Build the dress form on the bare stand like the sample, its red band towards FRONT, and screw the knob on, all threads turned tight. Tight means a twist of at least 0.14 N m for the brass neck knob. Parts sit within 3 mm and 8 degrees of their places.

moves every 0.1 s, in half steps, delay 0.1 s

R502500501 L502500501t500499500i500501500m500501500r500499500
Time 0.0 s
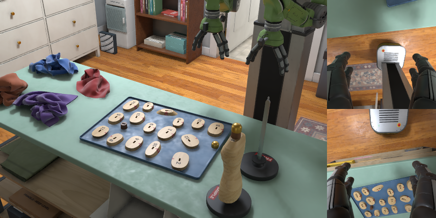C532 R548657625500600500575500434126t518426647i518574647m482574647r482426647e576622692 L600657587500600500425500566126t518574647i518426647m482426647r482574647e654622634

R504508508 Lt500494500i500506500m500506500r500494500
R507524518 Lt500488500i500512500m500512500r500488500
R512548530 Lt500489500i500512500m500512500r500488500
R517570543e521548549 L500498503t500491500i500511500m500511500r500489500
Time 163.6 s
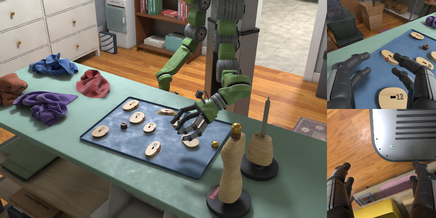C532 R498795711500600500551500414126t518426647i518574647m482574647r482426647e542681747 L512686519418550471467500594049t518532646i518468647m482468646r482532646e566675611

L500500520500508500500t500505500i500495500m500495500r500505500
L500500543500520500500t500510500i500490500m500489500r500511500
L500502568500532500500t500510500i500489500m500489500r500511500
L497506589500540500500t500507500i500493500
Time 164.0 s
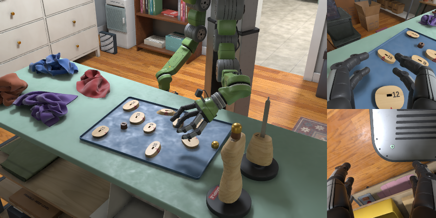C532 R498795711500600500551500414126t518426647i518574647m482574647r482426647e542681747 L512686524417550477473500596057t518537647i518464647m482464646r482536646e566675613

L498508597500546500500
L497510599502548501500
L497514599502548501500
L498516594500546500500
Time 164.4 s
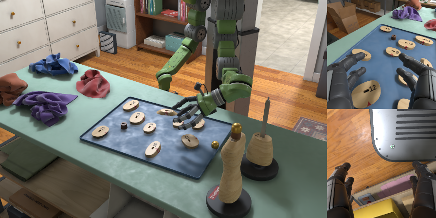C532 R498795711500600500551500414126t518426647i518574647m482574647r482426647e542681747 L511688544413550503504500600071t518544647i518457647m482457646r482543646e567674617

L499518577500538500500
L498518559503530500500
L499518534503518500500
L499518514500508500500
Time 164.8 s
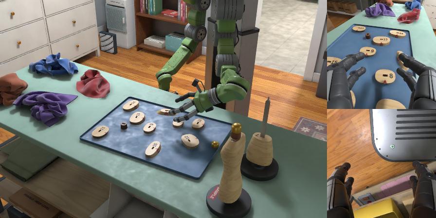C532 R498795711500600500551500414126t518426647i518574647m482574647r482426647e542681747 L511692562418550527531500595071t518544647i518457647m482457646r482543646e566673621

L498512506500504500500
hold
hold
hold
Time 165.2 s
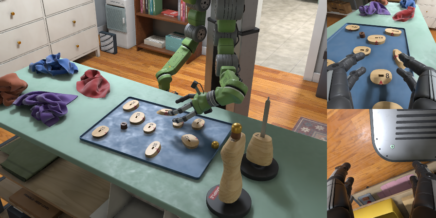C532 R498795711500600500551500414126t518426647i518574647m482574647r482426647e542681747 L511695564419550530535500594071t518544647i518457647m482457646r482543646e566673621

L502512501
L502524501
L502528501
L500526500
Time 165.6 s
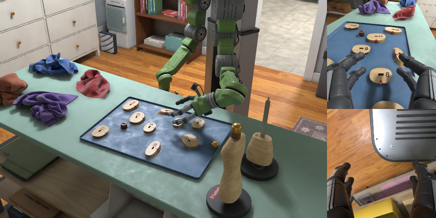C532 R498795711500600500551500414126t518426647i518574647m482574647r482426647e542681747 L511697564419550530535500594071t518544647i518457647m482457646r482543646e566674621

L499522502
L500514503
L502508501
L500504500
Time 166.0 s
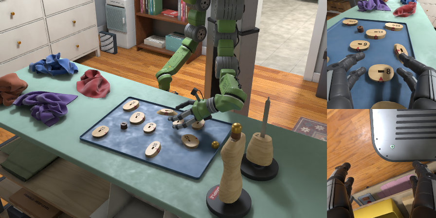C532 R498795711500600500551500414126t518426647i518574647m482574647r482426647e542681747 L511702564419550530535500594071t518544647i518457647m482457646r482543646e566676622

hold
hold
hold
Lm500508500r500492500
Lm500506501r500494501
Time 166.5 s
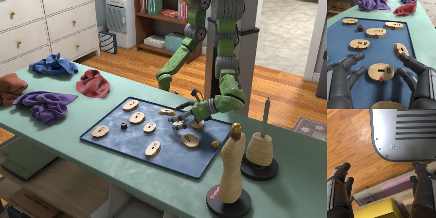C532 R498795711500600500551500414126t518426647i518574647m482574647r482426647e542681747 L511703564419550530535500594071t518544647i518457647m482457646r482543646e566676622

Lm500511499r500489499
Lm500510499r500490499
Lm500510499r500490499
Lm500510498r500490498
hold
hold
Lm500510499
Lr500490499
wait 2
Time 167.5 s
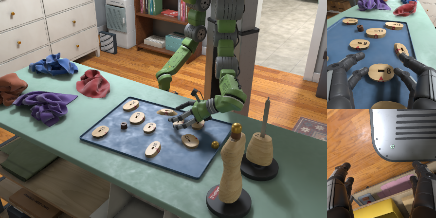C532 R498795711500600500551500414126t518426647i518574647m482574647r482426647e542681747 L511703564419550530535500594071t518544647i518457647m482464646r482536646e566676622

L502480501
L501458498500498500500
L512438484500490500500
L522424469500482500500
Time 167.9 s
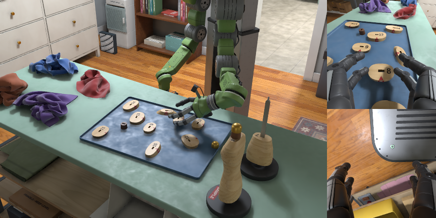C532 R498795711500600500551500414126t518426647i518574647m482574647r482426647e542681747 L511697563418550529533500594071t518544647i518457647m482464646r482536646e566674622

L529422459500478500500e508480486
L534424456500474500500e511484486
L537424455500472500500
L537424455500470500500
